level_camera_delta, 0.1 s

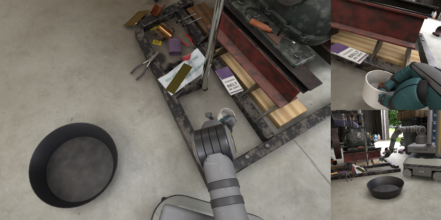R 264 945 454, -20 84 50, 93 0 37, 0, tips 11 42 101, 16 49 105, 4 59 103. Camera 1084, 2 88 47, 100 -2 0

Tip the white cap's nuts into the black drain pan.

R438475477499498501500t504515492i500483493m499499499
